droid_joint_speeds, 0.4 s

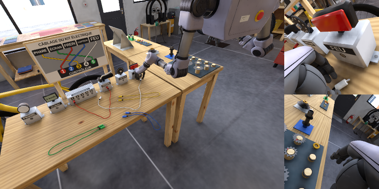R joints -12 26 133 18 -82 18, 400 -331 214, 0 2 -100, 100 0 0, 96, tips 15 -12 123, 26 105 124, 5 106 125, -16 106 122, -40 102 103. L joints -1 4 86 -32 -75 80, 419 398 29, 1 -1 -100, -29 -96 0, 22, tips 15 -28 125, 22 -65 126, 5 -65 125, -11 -40 66, -27 -37 60. Torso joints 619. Base. Camera -563 698 672, 74 -23 -63, -35 -93 -7

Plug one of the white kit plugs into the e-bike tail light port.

[0.00, 0.02, 0.00, 0.01, 0.01, 0.01, 0.00, 0.000, 0.000, 0.000, 0.000, 0.000, 0.000, 0.000, 0.000, 0.000, 0.000, 0.000, 0.000, 0.000, 0.000, 0.000, 0.00, 0.00, -0.12, 0.01, 0.11, 0.05, 0.77, 0.000, 0.000, 0.000, 0.000, 0.000, 0.000, 0.000, 0.000, 0.000, 0.000, 0.000, 0.000, 0.000, 0.000, 0.000, 0.000, 0.000, 0.000, 0.000]
